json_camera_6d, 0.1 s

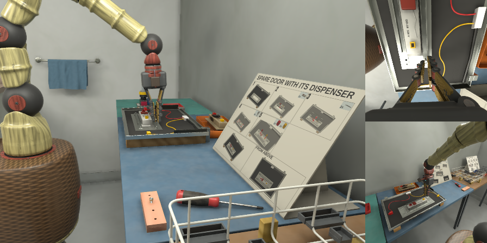R -106 -18 1083, 3 96 26, 97 -10 23, 7. Camera 301, 2 -97 -25
{"arm": {"position": [-0.106, -0.018, 1.083], "rotation": [-0.244, -0.248, 0.938, 0.969, -0.097, 0.226], "gripper": 0.007}}

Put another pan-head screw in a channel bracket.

{"arm": {"position": [-0.106, -0.012, 1.084], "rotation": [-0.243, -0.248, 0.938, 0.969, -0.098, 0.226], "gripper": 0.000}}
